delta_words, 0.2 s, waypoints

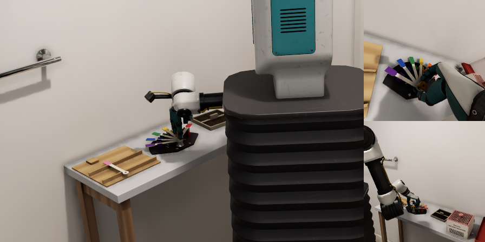R -81 791 1817, 0 100 0, -16 0 99, 31, tips 14 24 124, 24 70 125, 6 70 126, -10 39 65, -21 39 59. Base. Camera 840, -3 38 92, 100 9 0

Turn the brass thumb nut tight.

R right 1 up 1 ccw 23 open 1t500500500i500500500m500500500r500501500l500500501 B500500500
